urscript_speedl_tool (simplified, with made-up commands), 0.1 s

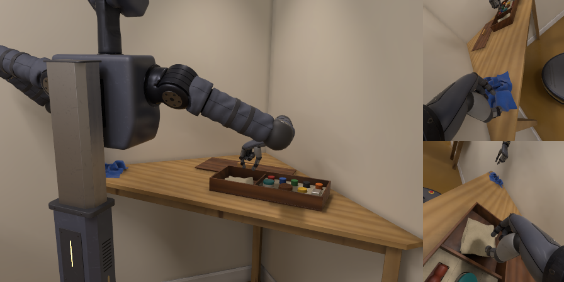R 157 455 1441, -9 99 5, -90 -10 42, 13, tips 15 27 124, 15 67 126, 6 43 74, -10 40 66, -22 39 60. L -559 427 1570, -1 100 0, -97 -1 -25, 17, tips 15 -25 125, 15 -69 125, 6 -43 75, -10 -40 66, -21 -39 60. Base. Camera 550, 0 24 97, 100 -1 0

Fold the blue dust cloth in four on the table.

right: speedl(in_tool([0.017, 0.032, -0.007, 0.08, 0.04, 0.09]), a=5)
right: rq_move(220)
right: set_thumb([0.001, -0.012, 0.000])
right: set_index([0.000, 0.000, 0.000])
right: set_middle([0.000, 0.000, 0.000])
right: set_ring([0.000, 0.000, 0.000])
right: set_little([0.000, 0.000, 0.000])
left: speedl(in_tool([0.000, 0.000, -0.010, 0.00, 0.00, 0.00]), a=5)
left: rq_move(210)
left: set_thumb([0.000, 0.000, 0.000])
left: set_index([0.000, 0.000, 0.000])
left: set_middle([0.000, 0.000, 0.000])
left: set_ring([0.000, 0.000, 0.000])
left: set_little([0.000, 0.000, 0.000])
set_base([0.000, 0.000, 0.00])
